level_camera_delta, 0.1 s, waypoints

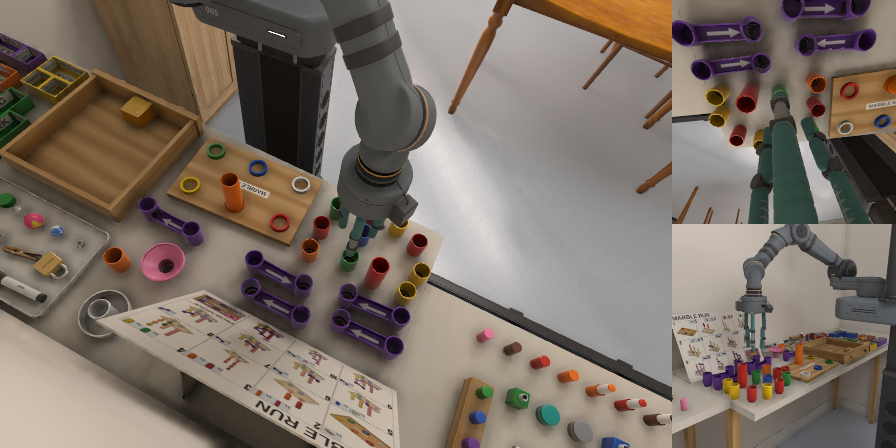R 103 629 333, 0 100 0, -97 0 -22, 49. Base. Camera 791, 9 87 49, 99 -11 0

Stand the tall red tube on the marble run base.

R540515478499500499500 B500500500
